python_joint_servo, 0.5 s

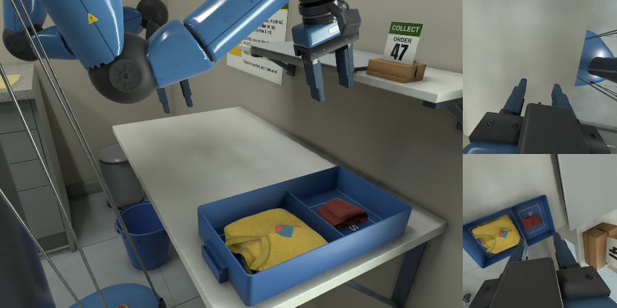R joints -1 15 111 3 -107 -92, 563 -194 1114, 33 6 -94, 94 6 33, 50. L joints -16 -22 130 7 -95 -66, 322 117 1004, 19 -17 -97, -98 -12 -17, 50. Torso joints 842. Base. Camera 222 -693 1257, 26 86 -44, 96 -29 1
right.servo_j([-0.018, 0.267, 1.939, 0.060, -1.868, -1.600])
right.gripper.move(0.050)
left.servo_j([-0.288, -0.392, 2.277, 0.115, -1.653, -1.157])
left.gripper.move(0.050)
torso.move(0.842)
base.move(0.000, 0.000, 0.000)

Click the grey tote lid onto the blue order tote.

right.servo_j([-0.024, 0.273, 1.956, 0.063, -1.886, -1.674])
